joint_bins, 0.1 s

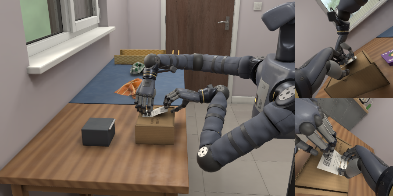R joints 86 35 -78 86 106 -67 -33, 561 -68 878, 0 2 -100, 15 99 2, 34, tips 16 22 124, 21 71 125, 4 72 125, -12 72 122, -28 74 109. L joints 48 0 -75 120 -34 -109 61, 474 -71 895, 69 3 -73, -73 -2 -69, 22, tips 15 -25 124, 20 -62 125, 4 -62 126, -13 -62 121, -28 -64 109. Torso joints 532. Base. Camera 426 1117 1368, 11 -93 -34, -99 -12 -1

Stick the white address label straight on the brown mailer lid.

128 128 128 128 128 128 128 92 128 128 128 128 128 128 128 128 128 128 128 128 128 128 128 126 129 128 130 125 131 129 43 128 127 127 128 128 128 128 128 128 128 128 128 128 128 128 127 128 128 128
